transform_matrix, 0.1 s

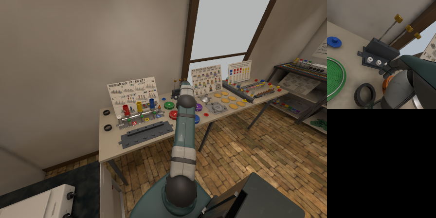R 593 -557 84, 0 0 -100, 68 -74 0, 73, tips 15 3 124, 24 91 125, 7 91 125. Base. Head -38 41. Camera 7 121 709, 60 -47 -65, -62 -79 0
matrix: 0.738 0.675 0.001 0.593 0.675 -0.738 0.001 -0.557 0.002 0.000 -1.000 0.084; gripper: 0.073; thumb: 0.015 0.003 0.124; index: 0.024 0.091 0.125; middle: 0.007 0.091 0.125
base: 0.000 0.000 0.000
head: -0.664 0.711

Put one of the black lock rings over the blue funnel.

matrix: 0.738 0.675 0.004 0.592 0.675 -0.738 -0.002 -0.560 0.001 0.004 -1.000 0.053
